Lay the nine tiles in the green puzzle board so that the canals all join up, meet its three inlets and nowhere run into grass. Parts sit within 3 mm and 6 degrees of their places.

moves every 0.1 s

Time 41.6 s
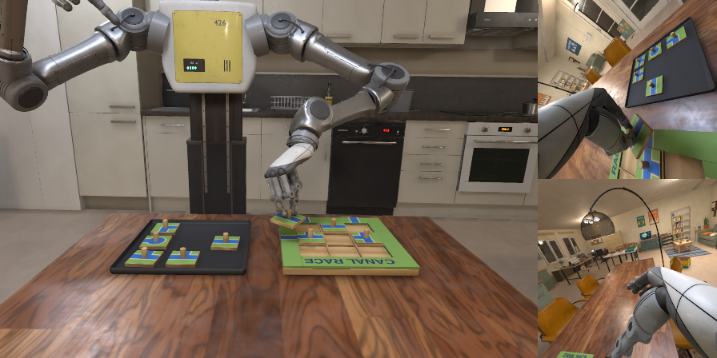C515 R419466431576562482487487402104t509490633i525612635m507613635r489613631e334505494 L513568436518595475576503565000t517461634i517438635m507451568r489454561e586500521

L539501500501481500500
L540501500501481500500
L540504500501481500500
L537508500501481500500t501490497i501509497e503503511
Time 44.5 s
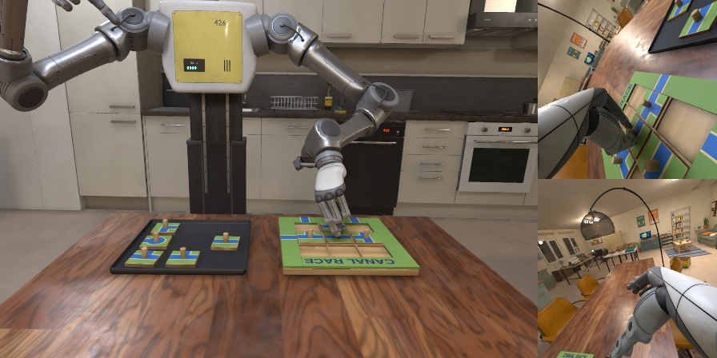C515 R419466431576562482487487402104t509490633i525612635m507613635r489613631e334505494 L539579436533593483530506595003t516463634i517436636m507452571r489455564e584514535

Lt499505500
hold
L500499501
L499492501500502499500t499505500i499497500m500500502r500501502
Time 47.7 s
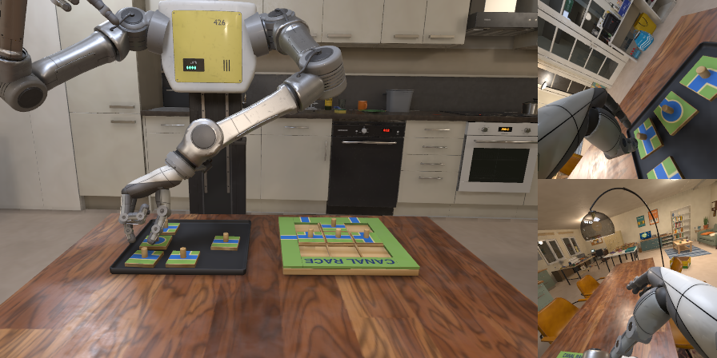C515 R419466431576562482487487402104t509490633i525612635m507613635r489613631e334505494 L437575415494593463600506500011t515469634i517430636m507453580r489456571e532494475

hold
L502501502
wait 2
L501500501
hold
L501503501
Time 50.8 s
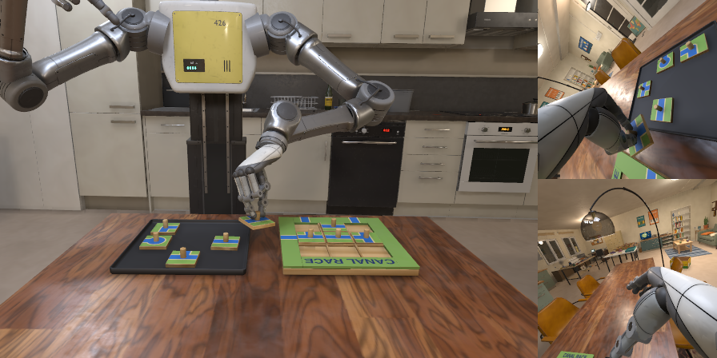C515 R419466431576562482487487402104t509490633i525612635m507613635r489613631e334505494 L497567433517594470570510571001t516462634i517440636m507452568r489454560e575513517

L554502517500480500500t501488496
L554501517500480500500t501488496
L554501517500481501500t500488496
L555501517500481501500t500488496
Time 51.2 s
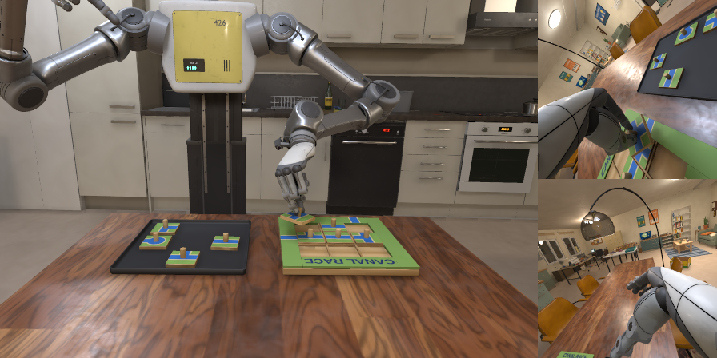C515 R419466431576562482487487402104t509490633i525612635m507613635r489613631e334505494 L520567441523594476547511587001t516462634i517440636m507452568r489454560e584513532

L554502517500480500500t500488496e517492531
L554502517499480500500t500488497e515491529
L553503516499481500500t500488497
L552506516499481500500t500488496
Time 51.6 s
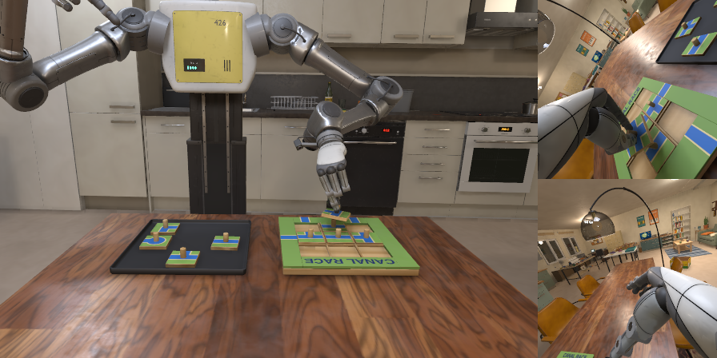C515 R419466431576562482487487402104t509490633i525612635m507613635r489613631e334505494 L543568447528594482521512597001t516462635i517440636m507452568r489454560e590510546

L544511514500480500500t500488496
L532515510499481501500t500488496
L519516506499483500500t500488496
L508513503500487500500t500488496
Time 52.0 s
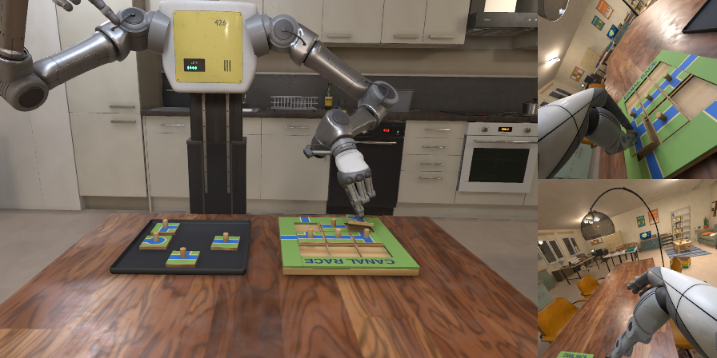C515 R419466431576562482487487402104t509490633i525612635m507613635r489613631e334505494 L555574451530595489495513599001t516462634i517440636m507452568r489454560e590513554

L501507501500492500500t500488496e493509494
L499503500t500488496e498502495
L498501501500499499500t500488496e499500496
Lt500488496e500499497
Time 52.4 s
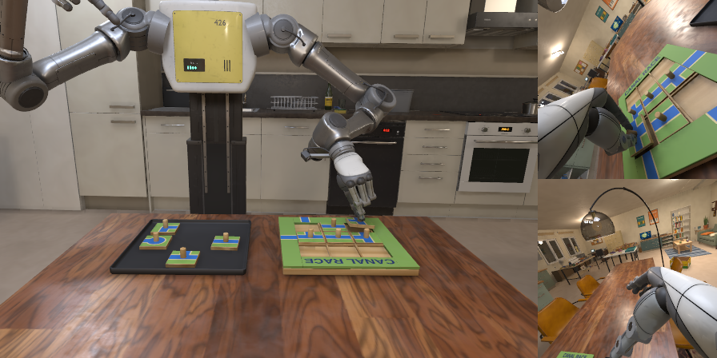C515 R419466431576562482487487402104t509490633i525612635m507613635r489613631e334505494 L555575451531595490490513599001t516462634i517440636m507452568r489454560e588515553

Lt500488497
Lt500488497
Lt500488496
Lt500488496
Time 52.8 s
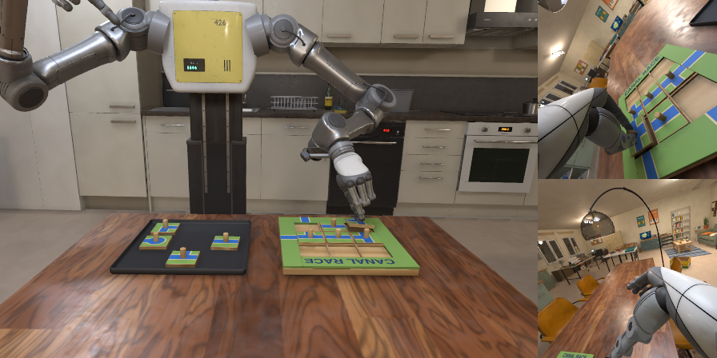C515 R419466431576562482487487402104t509490633i525612635m507613635r489613631e334505494 L555575451531595491490513599001t516462634i517440636m507452568r489454560e588516553

Lt500488496
Lt500488496
Lt500488496
L499501499t500488496
Lt500488496
Lt500488496
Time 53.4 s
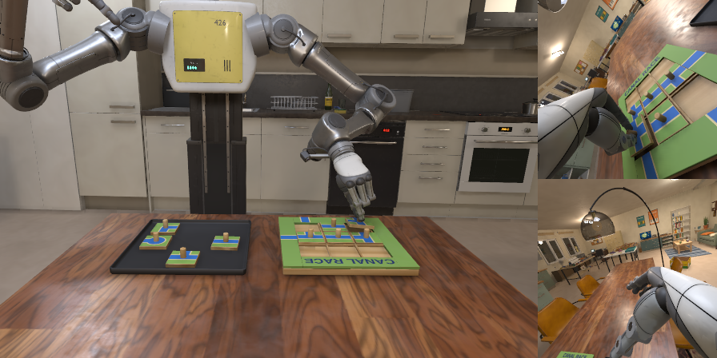C515 R419466431576562482487487402104t509490633i525612635m507613635r489613631e334505494 L555575451531595491490513599001t516462634i517440636m507452568r489454560e588516552

Lt500488496
Lt500488497
Lt500488497
L499501501501498500500t500488496
L499503501502496501500t500488496
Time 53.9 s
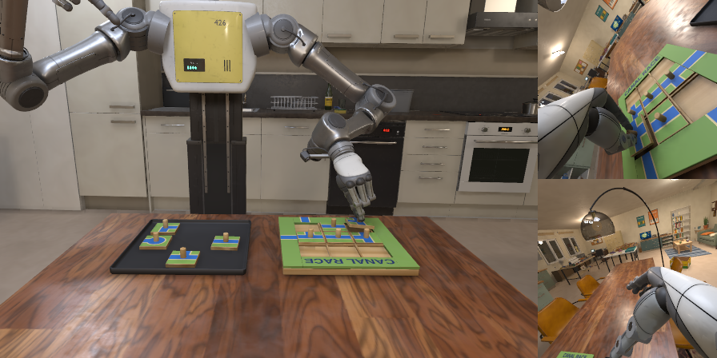C515 R419466431576562482487487402104t509490633i525612635m507613635r489613631e334505494 L555575451531595491489512599001t516462634i517440636m507452568r489454560e587516552

L499504501t500488496
L500504501500499500500t500488496
L502503502t500488496
L503503504t500488496
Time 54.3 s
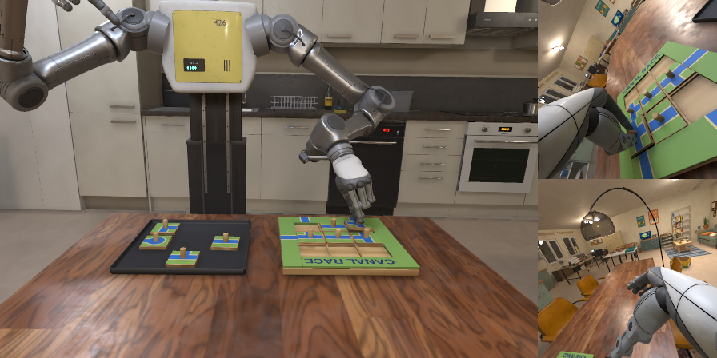C515 R419466431576562482487487402104t509490633i525612635m507613635r489613631e334505494 L555576451530595493487511598001t516462634i517440636m507452568r489454560e587517552

L502503503501500498500t500488496
L500504501503500497500t500491498i502509497
L498505499505500495500t500497499i501503499
L496506498506500494500t500501500i499500500
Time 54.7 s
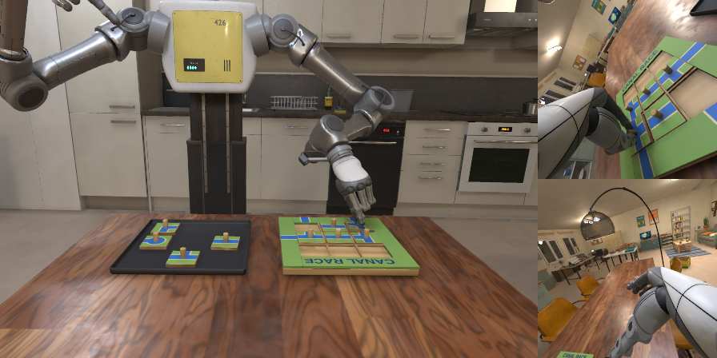C515 R419466431576562482487487402104t509490633i525612635m507613635r489613631e334505494 L555578452534594497487508599001t516462634i518438636m507452568r489454560e586518549

L497504498504500496500
L499501500502500498500t500501500i500500499
Lt500501500i500499500
Lt500503500i500497500
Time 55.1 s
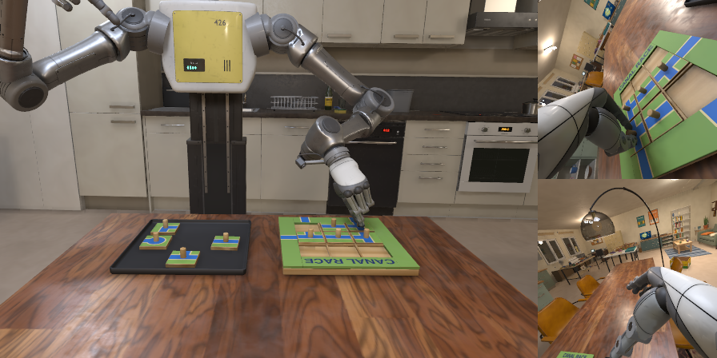C515 R419466431576562482487487402104t509490633i525612635m507613635r489613631e334505494 L555578451538592501487504599004t516464634i517438636m507452568r489454560e584518547

Lt499505500i499493500m500501503r500501503
Lt499503500i499495499m500500505r500502506
Lt500501500m500503506r500503507
L499499500t500499500m499501507r500502507
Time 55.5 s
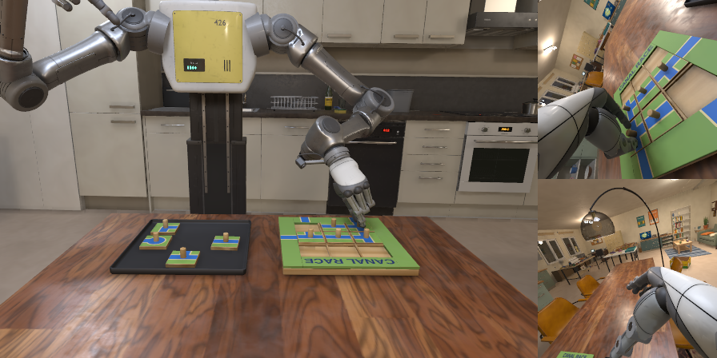C515 R419466431576562482487487402104t509490633i525612635m507613635r489613631e334505494 L555578451538592501487504599010t515468634i516432635m507453573r489456566e584518546

L499492501500502500500t500501500i500498500m499500506
L496484501500505500500t500501500r500500503
L484480499500511500500m500500503
L469482496499516500500m500500502e505489488
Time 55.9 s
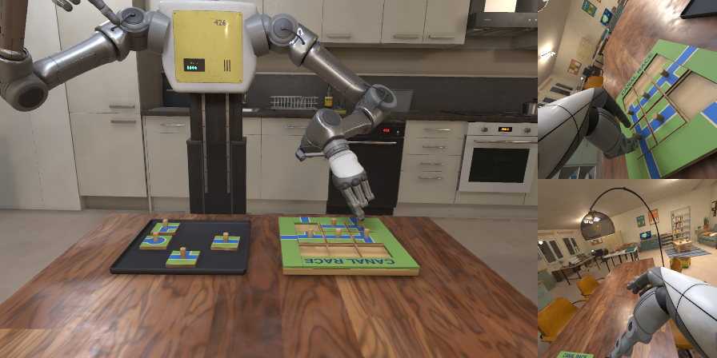C515 R419466431576562482487487402104t509490633i525612635m507613635r489613631e334505494 L554574451538592499492504600011t515469634i517430635m507453578r489457570e586516546

L457489493499518500500
L450495491500518500500
L446499490500518501500
L445500490500518501500
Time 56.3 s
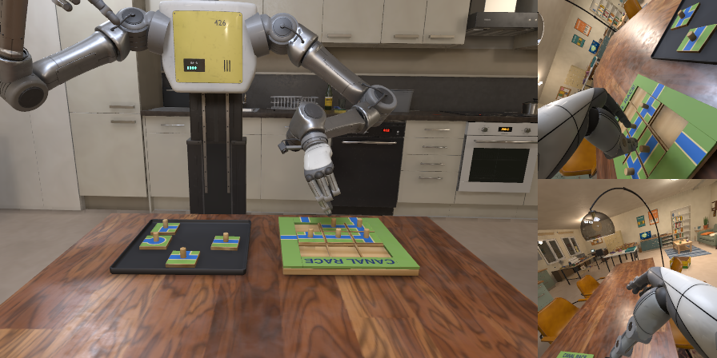C515 R419466431576562482487487402104t509490633i525612635m507613635r489613631e334505494 L532569446536592487521505598011t515469634i517430635m507453580r489457571e583517538

L445501491500518501500e484506473
L446501491500518501500e484503472
L447500491500519501500e483503472
L446501491500519501500e481503471
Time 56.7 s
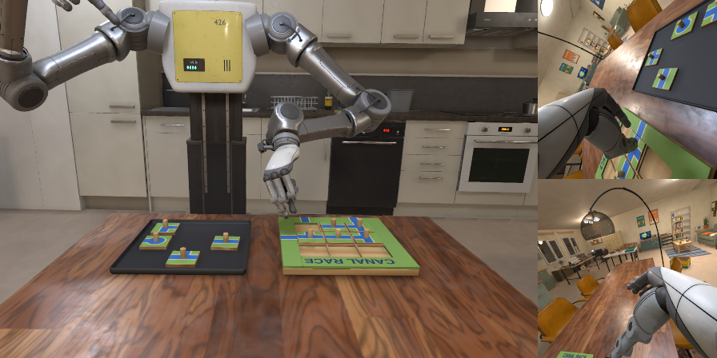C515 R419466431576562482487487402104t509490633i525612635m507613635r489613631e334505494 L509569442531592478546505588011t515469634i517430635m507453580r489457571e576520527

L446502491499518501500e479503471
L447504490499518501500
L450510491500518501500
L455514492500518501500
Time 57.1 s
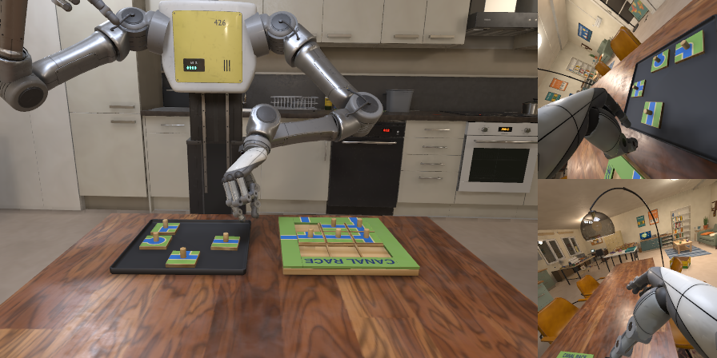C515 R419466431576562482487487402104t509490633i525612635m507613635r489613631e334505494 L489571438525592471566506575011t515469634i517430635m507453580r489457571e566522516

L468513495500515501500i500501500
L481508497500510501500
L492504499500505501500
L498502501
